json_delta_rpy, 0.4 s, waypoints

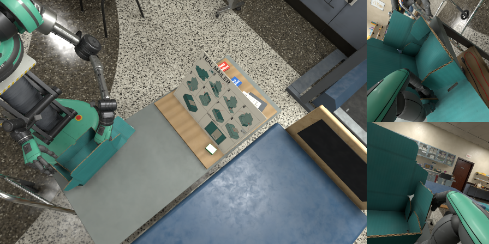R 426 -173 73, 64 3 -77, 66 -54 53, 74, tips 15 2 125, 24 91 125, 6 92 125, -10 40 66, -21 39 60. L 549 31 20, 38 -2 -92, 3 100 -1, 0, tips 14 -36 124, 24 -47 124, 7 -49 123, -10 -42 56, -22 -42 51. Base. Camera 910 -119 1141, -11 37 -92, 84 53 12

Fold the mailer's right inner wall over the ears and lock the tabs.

{"right": {"position": {"x": 28.2, "y": -3.5, "z": -2.0}, "rotation": {"roll": 0.0, "pitch": 0.7, "yaw": 2.5}, "grip": 0.78, "thumb": {"thumb_x": 0.1, "thumb_y": -0.2, "thumb_z": 0.0}, "index": {"index_x": 0.8, "index_y": 0.4, "index_z": 0.0}, "middle": {"middle_x": 0.0, "middle_y": -0.3, "middle_z": -0.1}, "ring": {"ring_x": 0.1, "ring_y": 0.1, "ring_z": -0.3}, "little": {"little_x": 0.2, "little_y": 0.0, "little_z": 0.2}}, "left": {"position": {"x": -0.2, "y": 1.6, "z": -14.9}, "rotation": {"roll": 0.7, "pitch": 1.4, "yaw": -0.4}, "grip": 0.01, "thumb": {"thumb_x": 4.4, "thumb_y": -29.4, "thumb_z": -13.3}, "index": {"index_x": -4.9, "index_y": 11.8, "index_z": -5.8}, "middle": {"middle_x": -2.0, "middle_y": 9.3, "middle_z": -5.0}, "ring": {"ring_x": 0.2, "ring_y": 0.2, "ring_z": 0.2}, "little": {"little_x": 0.4, "little_y": 0.0, "little_z": -0.2}}, "base": {"forward": -0.5, "left": 0.0, "turn_left": 0.0}}
